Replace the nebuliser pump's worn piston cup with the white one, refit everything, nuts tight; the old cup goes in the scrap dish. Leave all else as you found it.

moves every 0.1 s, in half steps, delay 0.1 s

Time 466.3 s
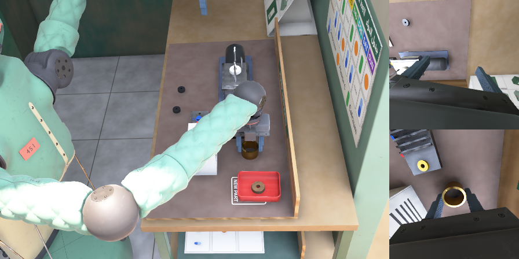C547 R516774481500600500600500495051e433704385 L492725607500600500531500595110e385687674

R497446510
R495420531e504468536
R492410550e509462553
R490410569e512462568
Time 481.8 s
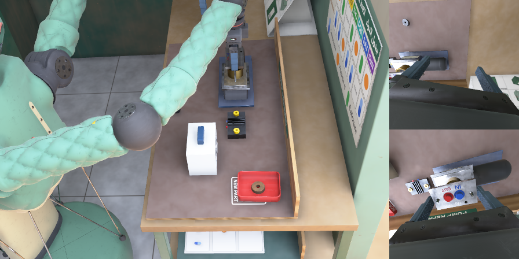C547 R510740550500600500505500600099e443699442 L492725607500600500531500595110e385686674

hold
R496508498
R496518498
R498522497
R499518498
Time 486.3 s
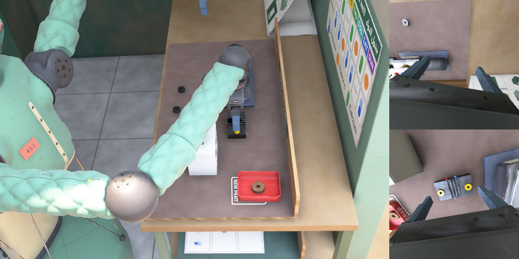C547 R508766510500600500505500600110e441713401 L492725607500600500531500595110e385687674

hold
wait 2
R499514498
R499532498
R499546498
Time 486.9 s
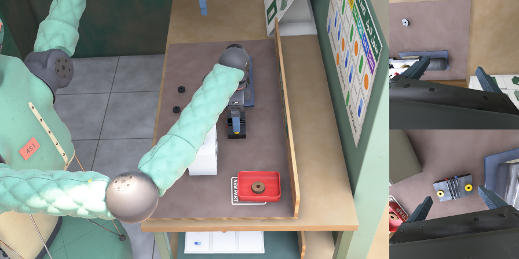C547 R508768509500600500505500600110e442713401 L491725607500600500531500595110e385687674

R497544500
R497534500
R497520500
R496508498
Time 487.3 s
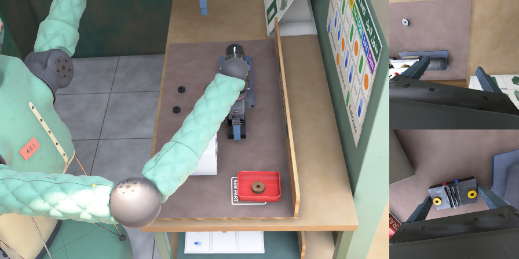C547 R508777510500600500505500600110e442718401 L492725607500600500531500595110e385687674

R496502498
hold
R497498500500498500460
R497496500500498500460
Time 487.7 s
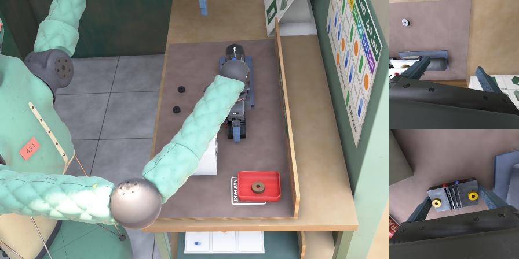C547 R508778509500600500505500600110e443719400 L492725607500600500531500595110e385687674

R497496500502500499460
R497496500502500499490
R497496500500500500490
R497496500500500500490
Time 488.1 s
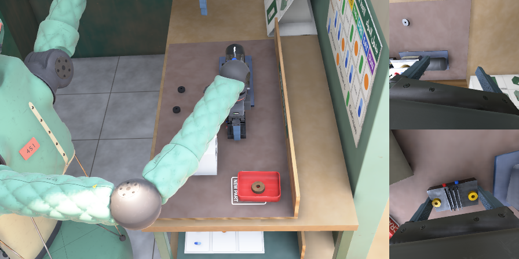C547 R508778510500600500504500600100e442719400 L492725607500600500531500595110e385687674

hold
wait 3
R497474500
R497450500
R498426501
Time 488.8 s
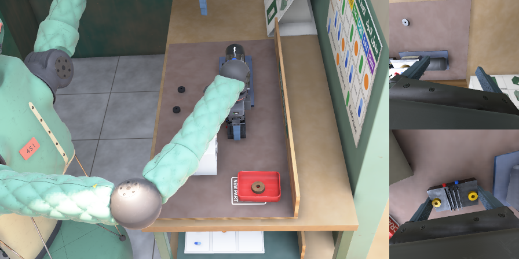C547 R508777510500600500505500600100e442719401 L492725607500600500531500595110e385687674

R497414502
R497406507e499456530
R498410511
R499410516
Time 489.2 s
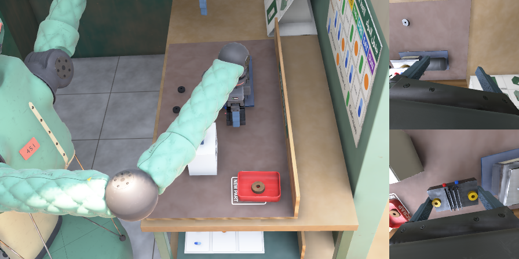C547 R508761510500600500505500600100e441711402 L491725607500600500531500595110e385687674

R498414521
R500418527
R500416534
R499422543
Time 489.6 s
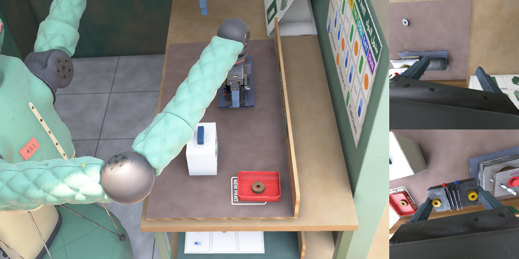C547 R508744515500600500505500600100e440702408 L492725607500600500531500595110e385687674

R497428551
R498440563
R500452569
R501466576
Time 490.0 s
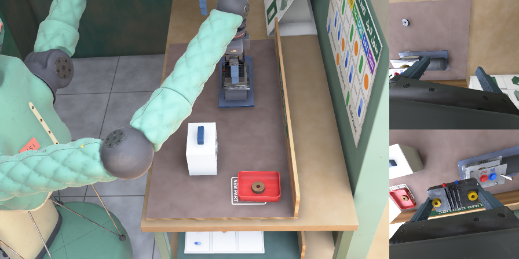C547 R508730526500600500505500600100e441695420 L492725607500600500531500595110e385687674

R502480578
R501496576
R498508563
R498514546
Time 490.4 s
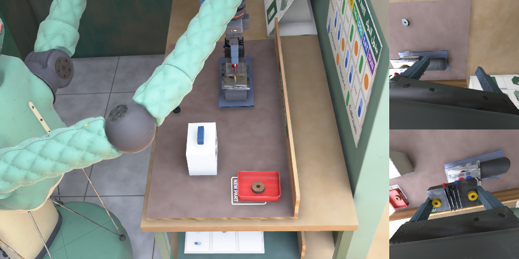C547 R509726542500600500505500600100e441693437 L492725607500600500531500595110e385686674

R498514528e503514545
R498514514e504510536
R497510507
R497506502
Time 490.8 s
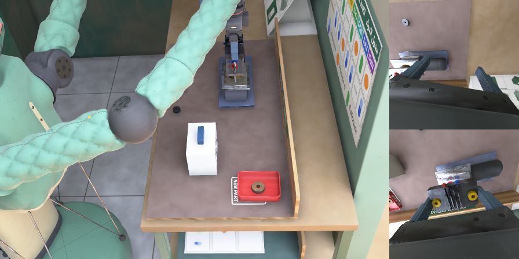C547 R510730549500600500505500600100e441694443 L492725607500600500531500595110e385686674

R497506500
R496504498
R498502497
hold
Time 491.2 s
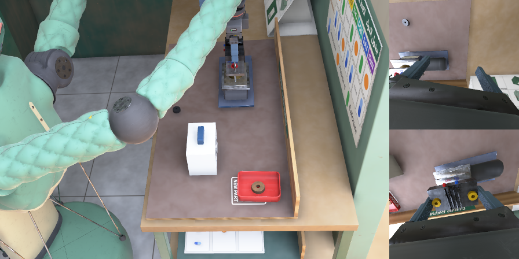C547 R510732550500600500505500600100e442695443 L492725607500600500531500595110e385686674

hold
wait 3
R496506498
R496516498
R496520498
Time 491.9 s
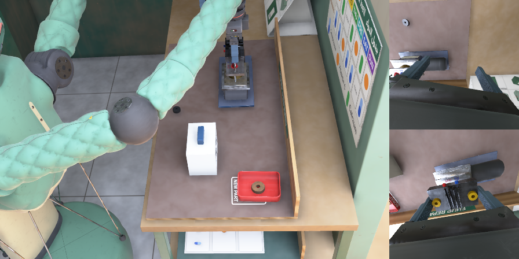C547 R510733550500600500505500600100e442696443 L492725607500600500531500595110e385686674

R497516500
R497510500
R497506500
R496504498
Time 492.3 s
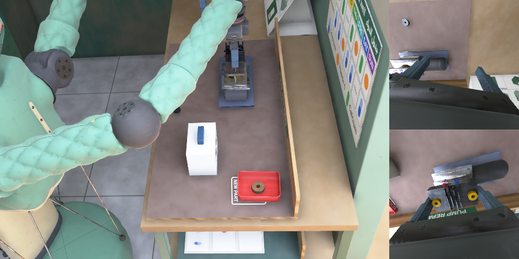C547 R510738550500600500505500600100e443698442 L492725607500600500531500595110e385686674

R496504498
hold
R497500500
hold
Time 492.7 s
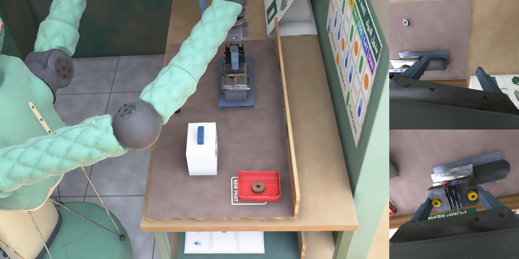C547 R510739550500600500505500600100e443699442 L492725607500600500531500595110e385686674

hold
hold
R498506497
R498514497
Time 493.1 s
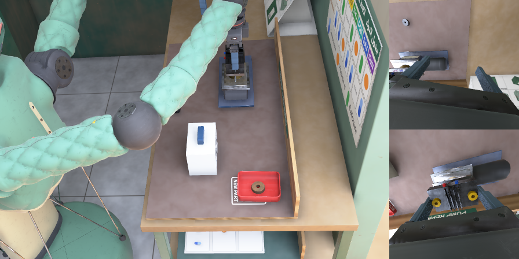C547 R510740550500600500505500600100e443699442 L492725607500600500531500595110e385686674

R496516498
R497510500
R497506500
R496504498
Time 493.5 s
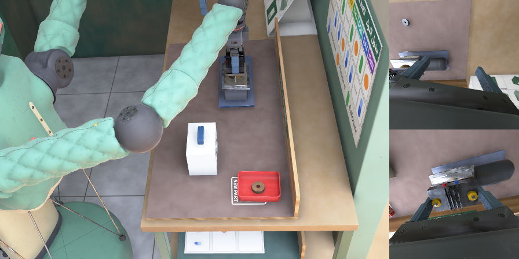C547 R510744550500600500505500600100e444701441 L492725607500600500531500595110e385686674

R496502498
R498500497
hold
R497496500
hold
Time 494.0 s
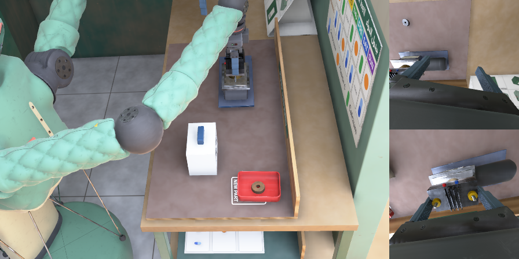C547 R510745550500600500505500600100e444702441 L492725607500600500531500595110e385686674

hold
hold
R496498498500500500510
hold
hold
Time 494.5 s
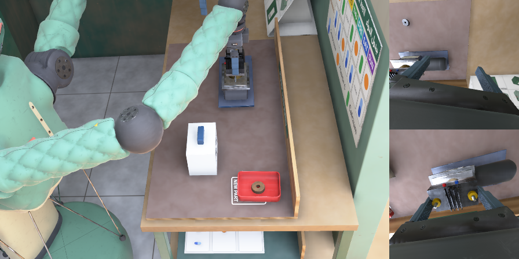C547 R510745550500600500505500600108e444702441 L492725607500600500531500595110e385686674

hold
R497486500
R497464500
R496446498
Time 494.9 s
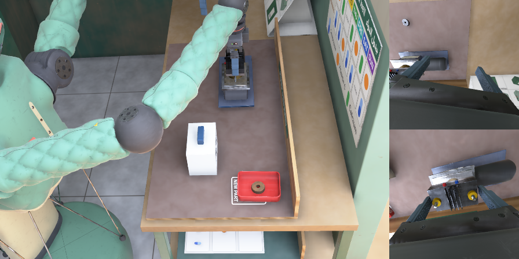C547 R510744550500600500505500600110e444701441 L492725607500600500531500595110e385686674

R493436497
R481448501502498499500
R459472505502494499500
R437504506500490500460
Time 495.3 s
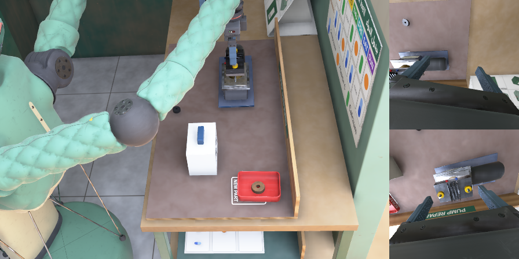C547 R507733550500600501504499600110e442696442 L491725607500600500531500595110e385686674

R418530510500486500460
R409546511500484500460
R409554511500484500460
R414556510498484501460
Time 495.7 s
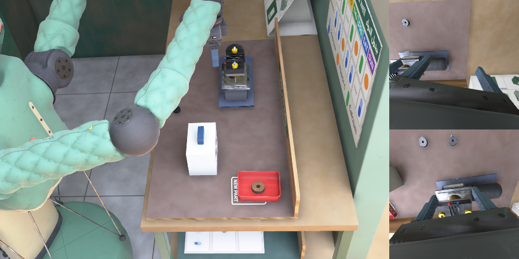C547 R491740553500600500494500600072e443697436 L492725607500600500531500595110e385686674

R414562510500484500500e509528496
R415566512501484502500e509530496
R418566510501484502500
R427564508500484500500
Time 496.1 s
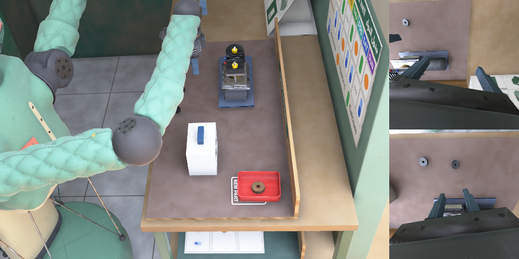C547 R474754555500600500482500598042e444702432 L492725607500600500531500595110e385686674

R439560507500484500500
R455548506500486500500
R470536502501490502500
R484524499
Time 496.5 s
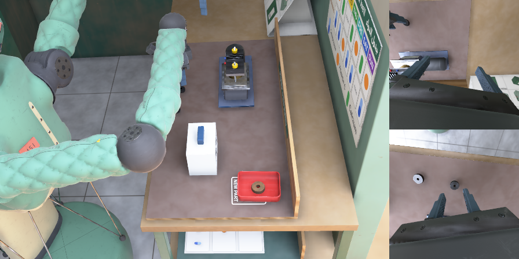C547 R463766557501600500472500596042e445707431 L492725607500600500531500595110e385686674

R494516499
R497510500
hold
hold
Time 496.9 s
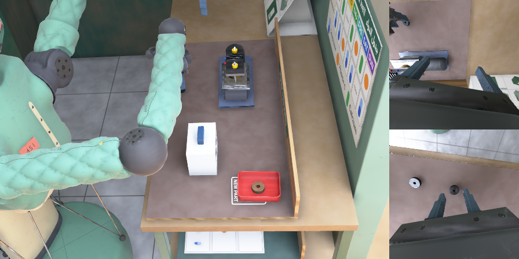C547 R462770557500600501471499596042e446710431 L492725607500600500531500595110e385686674

hold
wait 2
R499514498
R500532500
R498536501
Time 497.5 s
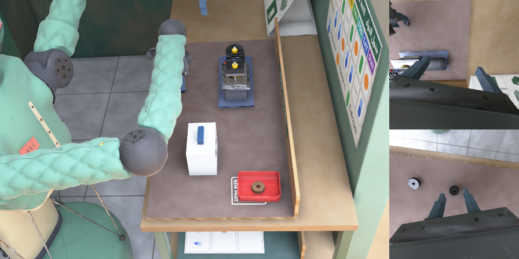C547 R462772557500600501471499596042e446711431 L491725607500600500531500595110e385686674

R497524500
R496510498499500498500
hold
R497498500
